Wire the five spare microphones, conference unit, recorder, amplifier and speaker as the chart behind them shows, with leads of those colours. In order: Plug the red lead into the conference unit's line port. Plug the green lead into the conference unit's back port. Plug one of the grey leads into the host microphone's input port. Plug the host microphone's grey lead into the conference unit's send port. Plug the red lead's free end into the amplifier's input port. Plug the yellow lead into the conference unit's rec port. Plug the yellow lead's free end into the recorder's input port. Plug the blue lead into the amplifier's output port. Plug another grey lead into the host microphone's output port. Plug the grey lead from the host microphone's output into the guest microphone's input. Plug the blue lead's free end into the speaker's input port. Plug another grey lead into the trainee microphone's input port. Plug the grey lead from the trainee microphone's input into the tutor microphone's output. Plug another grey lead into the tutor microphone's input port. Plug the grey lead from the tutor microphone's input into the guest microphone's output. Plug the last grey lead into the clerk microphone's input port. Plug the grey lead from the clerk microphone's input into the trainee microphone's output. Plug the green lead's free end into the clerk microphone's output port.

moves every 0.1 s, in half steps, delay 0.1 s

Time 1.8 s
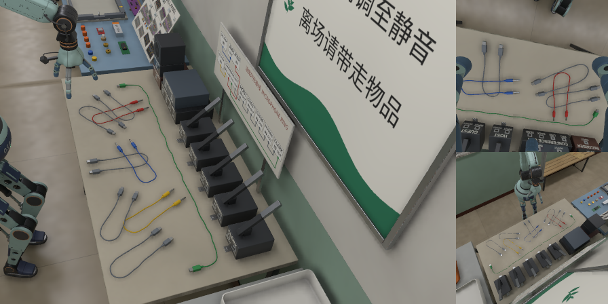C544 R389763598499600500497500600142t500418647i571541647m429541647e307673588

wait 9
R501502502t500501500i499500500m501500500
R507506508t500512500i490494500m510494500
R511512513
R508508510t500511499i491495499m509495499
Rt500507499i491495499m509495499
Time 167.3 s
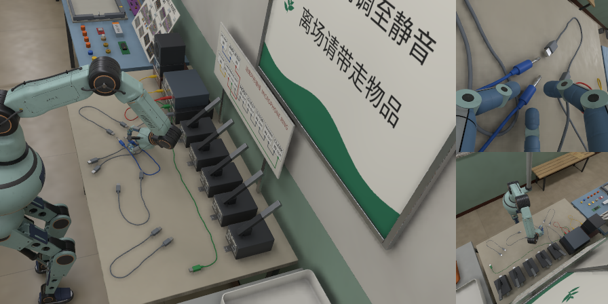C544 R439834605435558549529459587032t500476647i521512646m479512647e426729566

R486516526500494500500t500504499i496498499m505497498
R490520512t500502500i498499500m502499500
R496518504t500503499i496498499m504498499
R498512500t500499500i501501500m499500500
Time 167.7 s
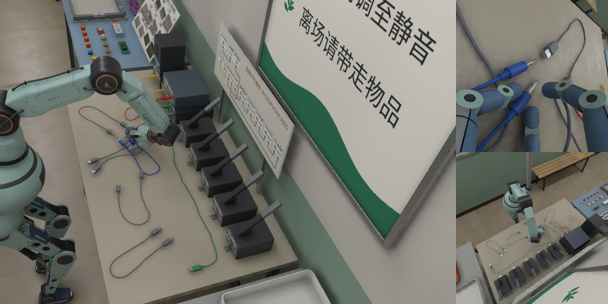C544 R437837608434558547527459587025t500481645i519511646m482511646e426732569

R500510500t500497502i500500501m499500501
R502510500t500500502i497499501m502498501
Ri497498501
Rt500501502i495498500m502496500
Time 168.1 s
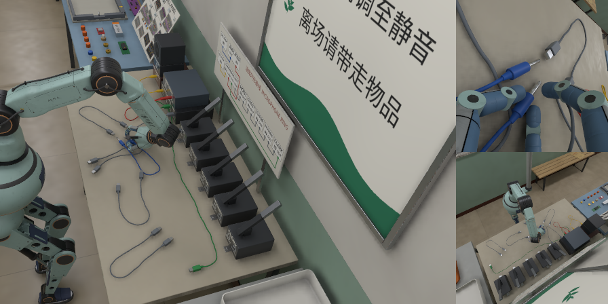C544 R437838608434558547527459587019t500485644i517510647m486511646e426732569

Rt500500502i495497500m503496500
Rt500495502i495497500m499498500
Ri495497500m498498500
Rt500497501i499499499m500497499
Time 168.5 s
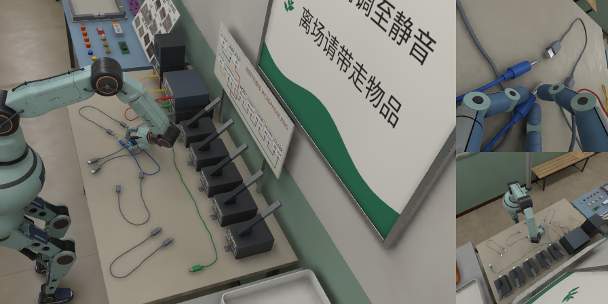C544 R437838608434558547527459587013t500486644i512507647m487510646e426732569

R500506502t500501501i496497497m504495498
Rt500504499i493496495m508493496
Rt500504499i492496495m509492495
hold
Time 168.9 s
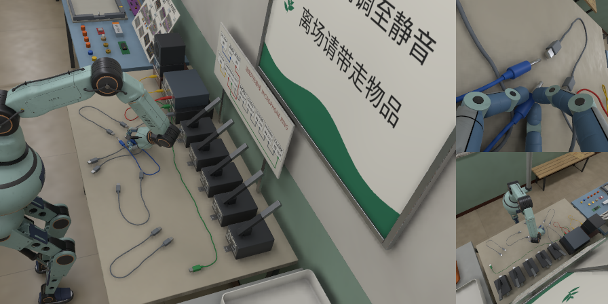C544 R437838608434558547527459587008t500488644i507504643m488510646e426732569

Ri497499499
Ri498499499
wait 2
R500498502
R500492502
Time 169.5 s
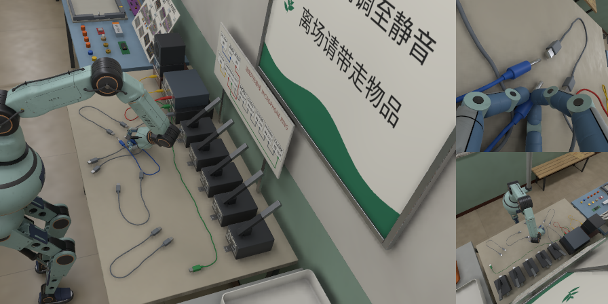C544 R437838608434558547527459587007t500487645i506503643m489510646e426732569

R498482502500502500500i499500500m505492497
R496470502500506500500t500503499i501501501m503494498
R480452516500512500500m502494498
R464438536500518500500t500504498i501501501
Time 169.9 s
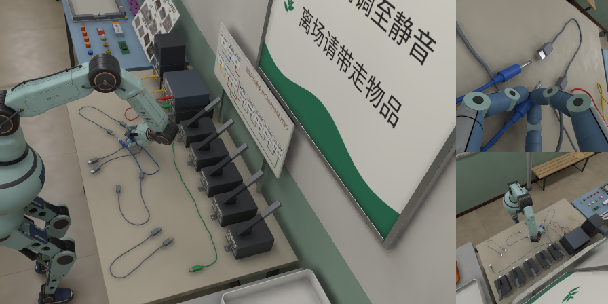C544 R435832610437559550531460586008t500486646i507503644m489509646e423725569

R446450554500526500500t500503499m501495499
R436470566502532500500t500502499m503496498
R434484572502532502500
R438490576502530502500t500503499i499500500m505495498
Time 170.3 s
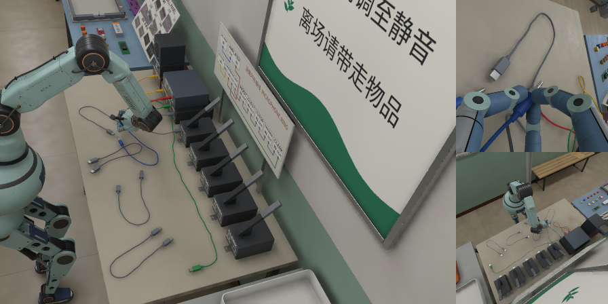C544 R423824624449559563549460577009t500485646i507504644m489509646e413711573

R442494582502526500500t500504498i498499499m506495497
R446496588500520500500t500505498i497499499m506494497
R454498590500514502500t500506497i497498498m506493496
R458498592502514502500t500507497i496498497m507493495
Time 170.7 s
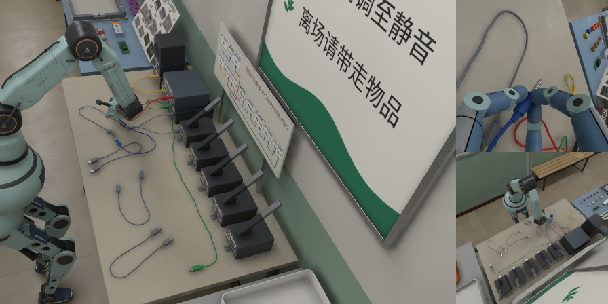C544 R411823643459559570561460569007t500485646i506503644m490509646e406707582

R460500594502514500500i497498498
R460500594502514500500
R458500596502514500500i498499499m505492496
R458498596502512500500
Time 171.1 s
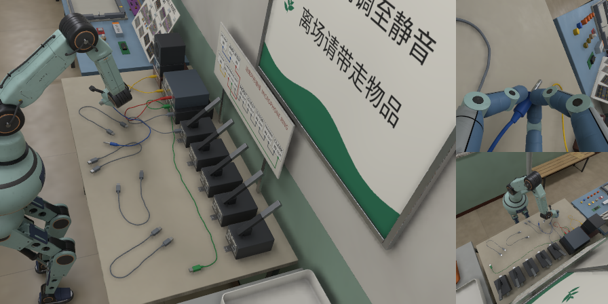C544 R403823663466558574567460562007t500486646i506503643m491509646e399706592

R460498594502512500500
R460498594502514500500
R458498596502514500500
R458500596502514500500
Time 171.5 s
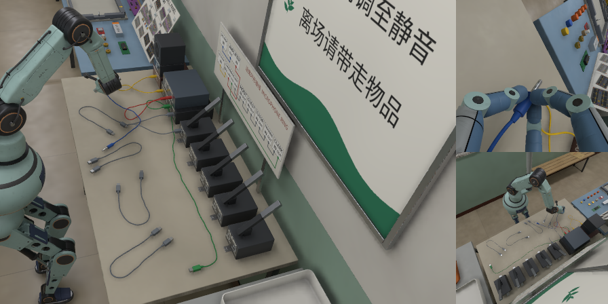C544 R394823684473558577573460556007t500486646i506503643m491509646e391708603

R458500596504514500500
R458498596502514500500
R460498596502514500500
R460498594502516500500m504491496
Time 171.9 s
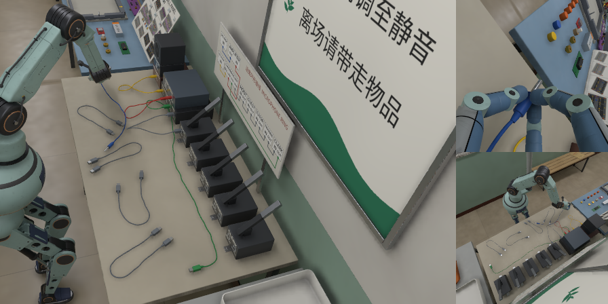C544 R387823702480558579578460549007t500486646i506503643m491509646e385710610

R470500570502522500500
R484502538502528500500
R500502500502534500500
R512502472502540500500
